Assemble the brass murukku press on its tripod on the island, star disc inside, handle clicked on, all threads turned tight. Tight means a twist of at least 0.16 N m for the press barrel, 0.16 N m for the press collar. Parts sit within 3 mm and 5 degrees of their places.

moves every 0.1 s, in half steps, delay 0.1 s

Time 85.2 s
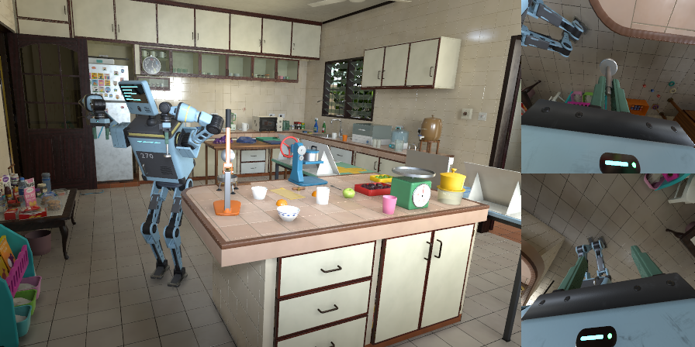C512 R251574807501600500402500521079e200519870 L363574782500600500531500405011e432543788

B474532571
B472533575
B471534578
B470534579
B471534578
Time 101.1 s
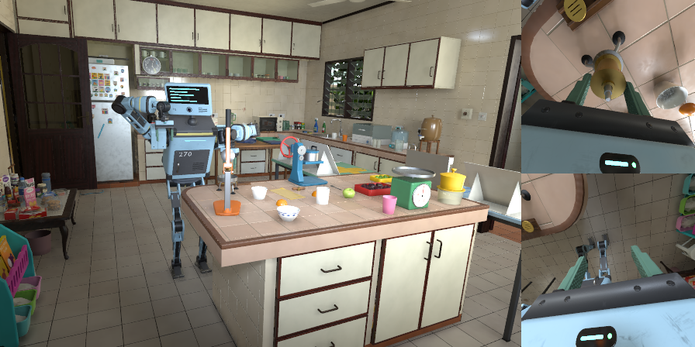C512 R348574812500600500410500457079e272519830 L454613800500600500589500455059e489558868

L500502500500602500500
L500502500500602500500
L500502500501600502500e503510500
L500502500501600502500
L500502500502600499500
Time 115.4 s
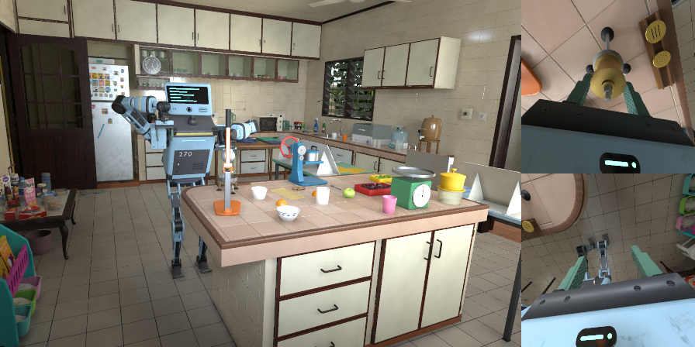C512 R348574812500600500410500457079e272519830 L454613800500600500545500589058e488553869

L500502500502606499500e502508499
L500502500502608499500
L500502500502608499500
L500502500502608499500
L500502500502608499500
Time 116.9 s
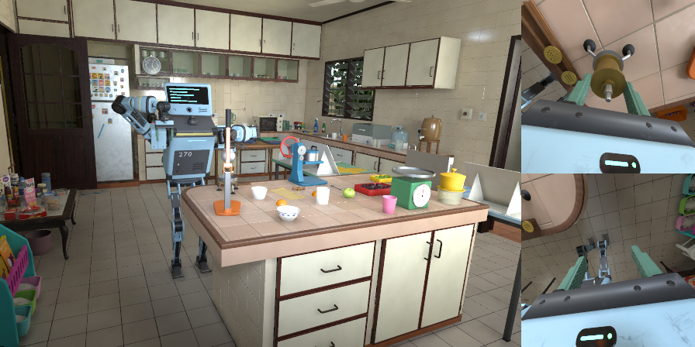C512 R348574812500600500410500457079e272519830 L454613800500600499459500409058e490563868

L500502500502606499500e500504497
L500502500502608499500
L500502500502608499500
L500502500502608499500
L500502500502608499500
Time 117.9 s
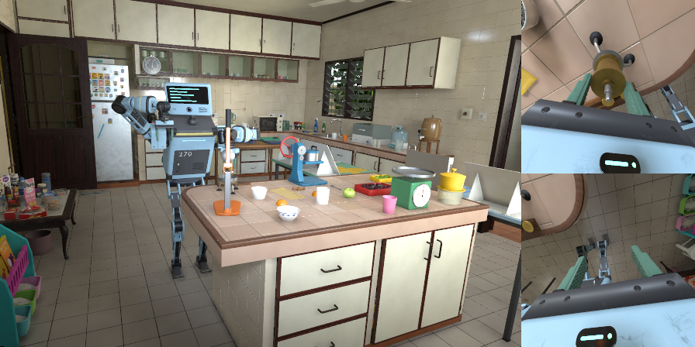C512 R348574812500600500410500457079e272519830 L454613800500600500406500533058e490565868

hold
hold
hold
L500498500500492500500
L500498500500456500500
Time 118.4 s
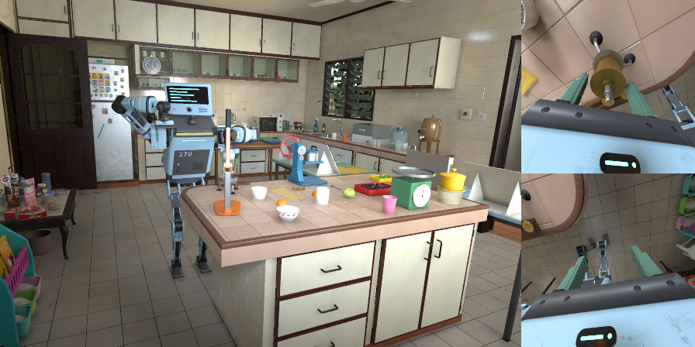C512 R348574812500600500410500457079e272519830 L454614800500600500405500533069e490565867

L499500498499416498500
L499500498499396498500
L500500500500394500500
L501500502498392501500e501490502
L501500502500392500500
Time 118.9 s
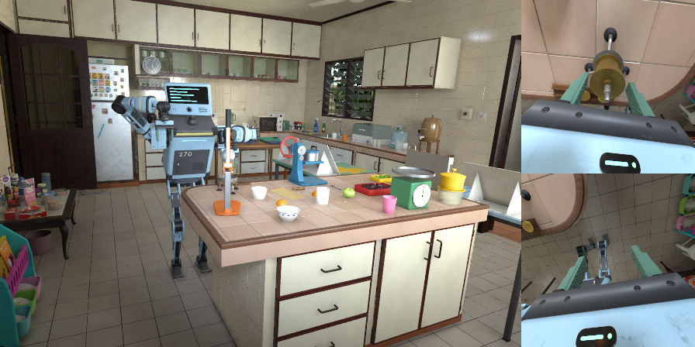C512 R348574812500600500410500457079e272519830 L454613800500600500407500463069e490565867

L500498500500392500500
L499500498500394500500
Re498500501 L500500500499394498500e500486503
L500500500499392498500
L500498500498392501500
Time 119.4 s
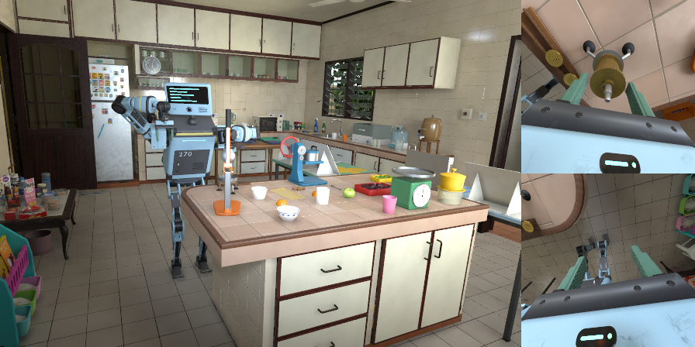C512 R348574812500600500410500457079e272519830 L454613800501600500491500400069e489561868

L500500500498392501500
L502500499500392500500e497484502
L500500500500394500500
L500500500500394500500
L500500500499392498500
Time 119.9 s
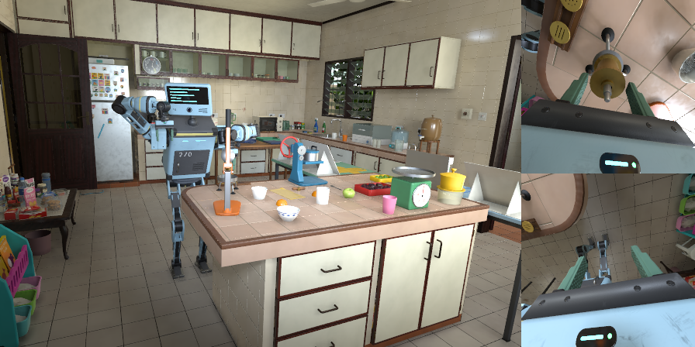C512 R348574812500600500410500457079e272519830 L454613800500600500579500439069e489559868

L500500500499392498500
L500498500500394500500
L501500502500394500500
L500500500500392500500e496484501
L500500500500392500500
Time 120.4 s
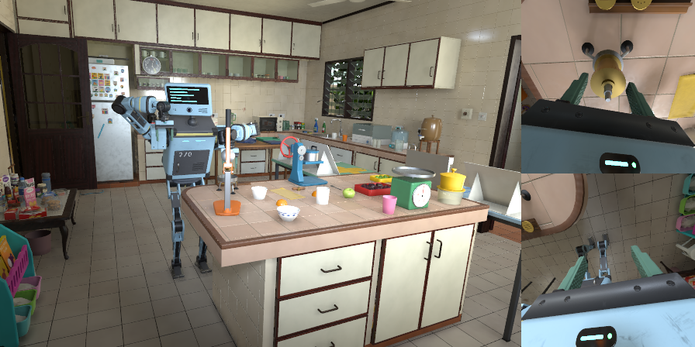C512 R348574812500600500410500457079e272519830 L454613800500600500594500534069e488556868

L500498500499394498500
L500502500499394498500
L500500500498392501500e493480500
L500500500498392501500
L500498500500394500500
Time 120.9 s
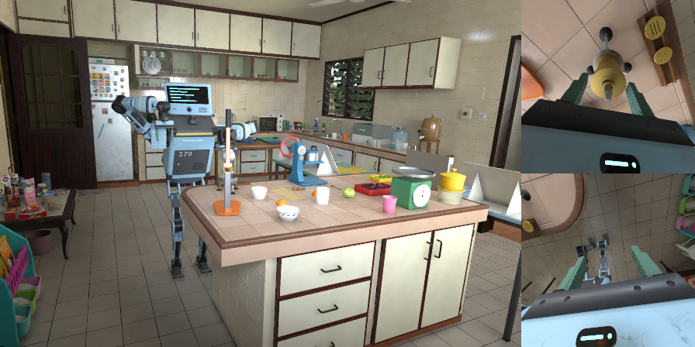C512 R348574812500600500410500457079e273519830 L454613800500600500522500598069e487551869

L500498500500394500500
L500500500500400500500
L500500500500436500500
hold
hold
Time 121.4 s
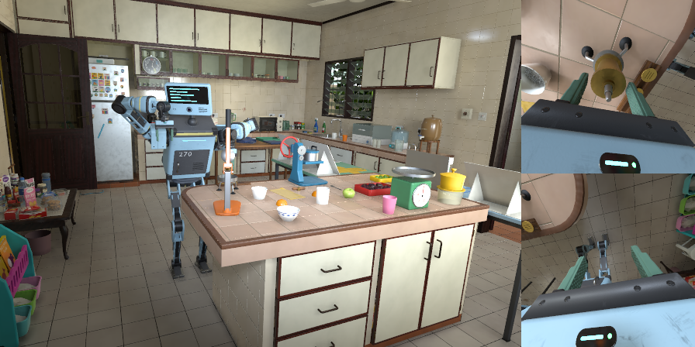C512 R348574812500600500410500457079e272519830 L454613800500600500447500585069e486549869

L500500500500500500492
hold
L500500500500500500492
hold
L502500499500502500492
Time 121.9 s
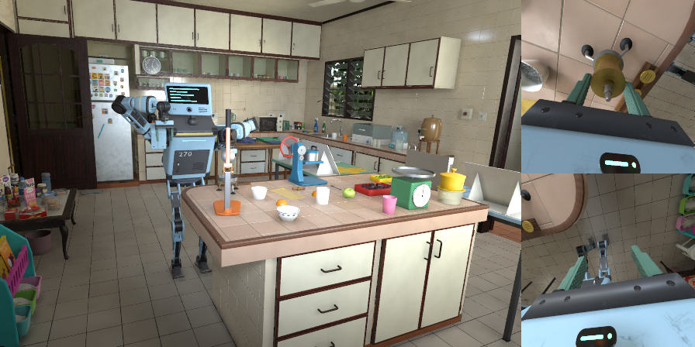C512 R348574812500600500410500457079e272519830 L454613800500600500447500585059e486549869

hold
L502500499500506500500
L502500499500542500500
L502500499500580500500
L502500499500598500500
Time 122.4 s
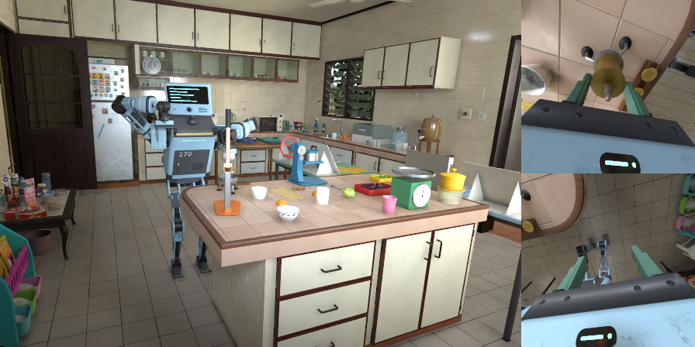C512 R348574812500600500410500457079e272519830 L454613800500600500467500594059e487551869

L500500500500602500500e504510499
L500500500500604500500
L500500500500604500500
L500500500500602500500
L500500500502602499500
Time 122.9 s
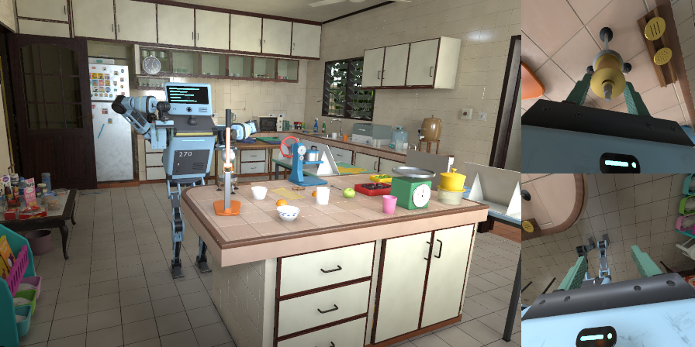C512 R348574812500600500410500457079e272519830 L454613800500600500557500582059e488554869

L500500500502602499500
L500500500502602499500e499508496
L500500500502602499500
L500500500502602499500
L500500500502602499500
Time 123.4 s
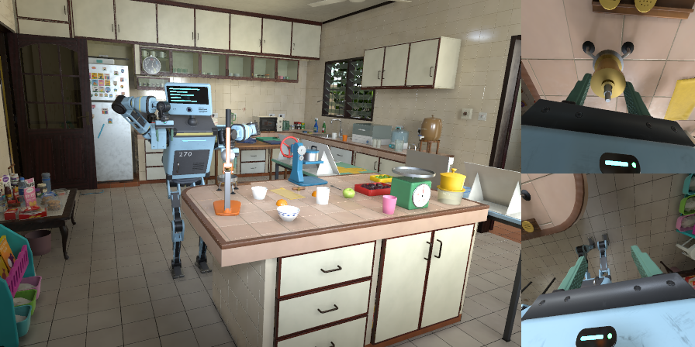C512 R348574812500600500410500457079e272519830 L454613800500600500599500511059e489557868

L500500500500602500500e499506496
L500500500500602500500
L500500500500602500500
L500500500500602500500
L500500500500602500500
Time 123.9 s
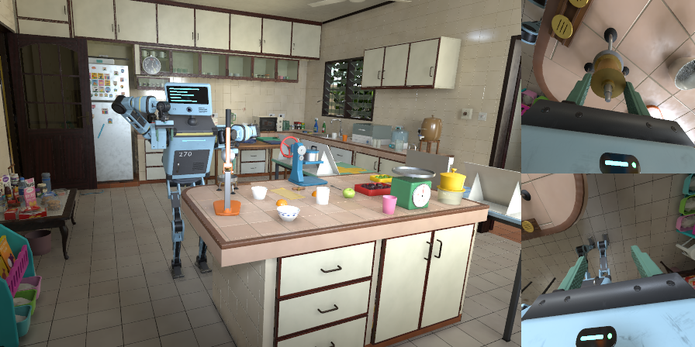C512 R348574812500600500410500457079e272519830 L454613800500600500559500419059e490560868

L500502500500602500500e501502502
L500502500500602500500
L500502500502602499500
L500502500502600499500
L500500500501584502500
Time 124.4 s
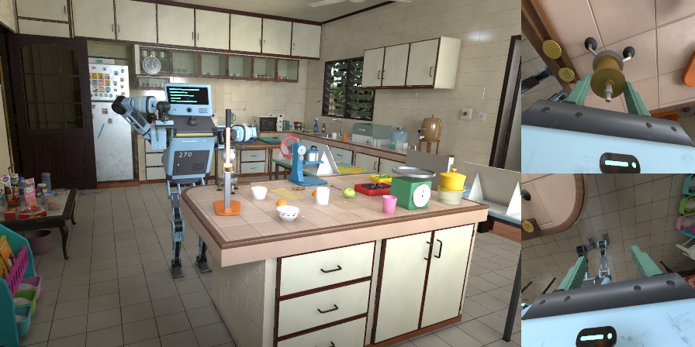C512 R348574812500600500410500457079e272519830 L454613800500600500478500403059e490562868

L500500500501568502500
L500502500502560499500
L500502500502556499500
L498500501500558500500
L500500500500556500500e500498500
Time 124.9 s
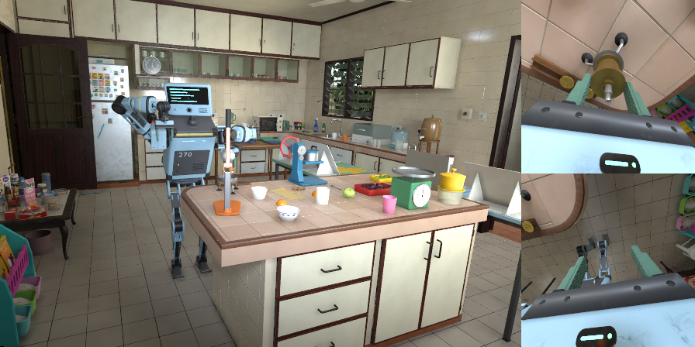C512 R348574812500600500410500457079e272519830 L454613800500600500421500439059e490564867

L500500500500536500500
L500500500500514500500
hold
hold
L500500500500504500518
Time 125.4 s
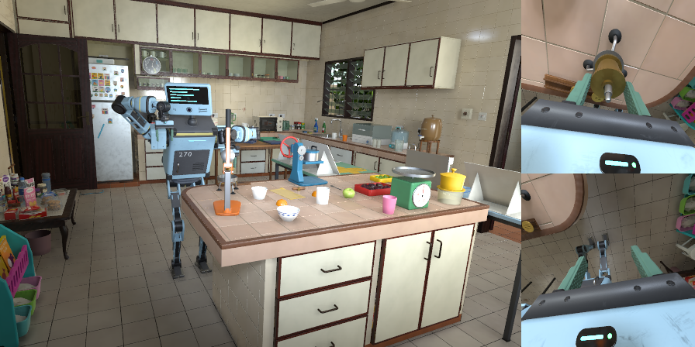C512 R348574812500600500410500457079e272519830 L454613800500600500411500455058e490564867

hold
hold
hold
hold
hold
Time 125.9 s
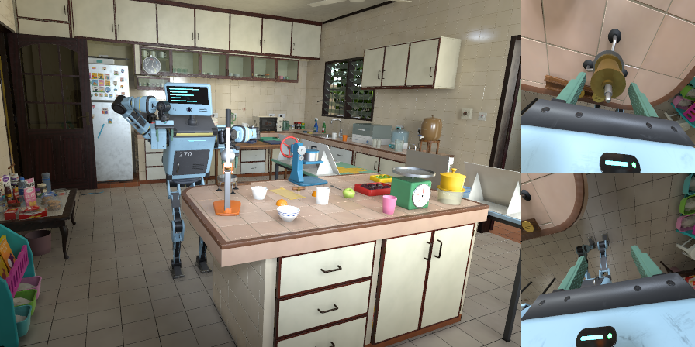C512 R348574812500600500410500457079e272519830 L454613800500600500410500457076e490564867

L500482500
L500460500500500500503
L500434500
L500418503
L499414526501494502500
L499424550501488502500
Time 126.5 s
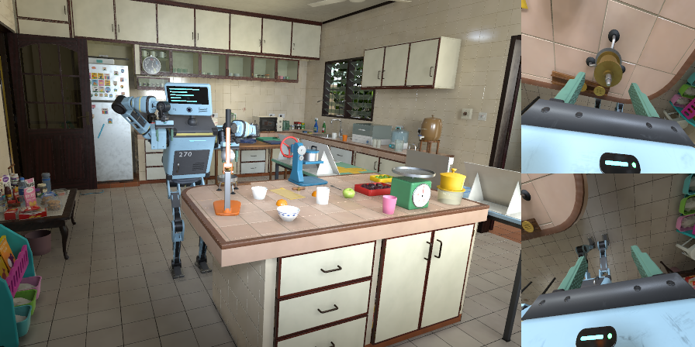C512 R348574812500600500410500457079e272519830 L454598800500600500410500457079e489556869

L500444574500480500500e532466554
L500462592500476500500
L499470597500476500500
L501472599501476502500
L501470599503476500500
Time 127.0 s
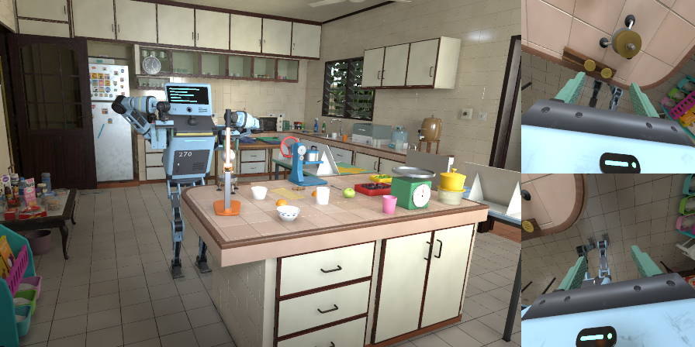C512 R348574812500600500410500457079e272519830 L454586820500600499419500442079e496551881

L501470599503476500500e527484567
L498470598501476502500e524484569
L499472597501476502500e521488569
L500474592502476499500e517492564
L500476582502480499500e513492558
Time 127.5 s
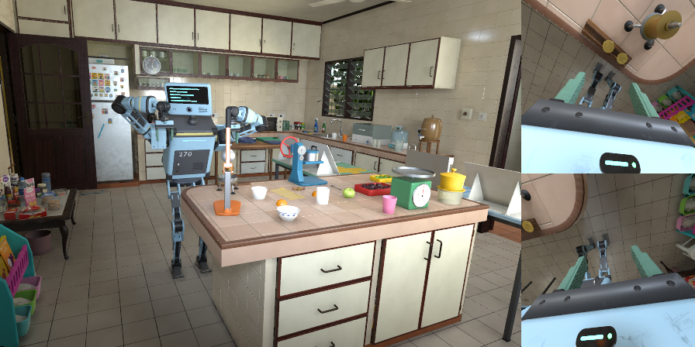C512 R348574812500600500410500457079e272519830 L454578846500600499434499425079e504547900

L499482560501486502500
L498488538501490502500
L499496518
hold
hold
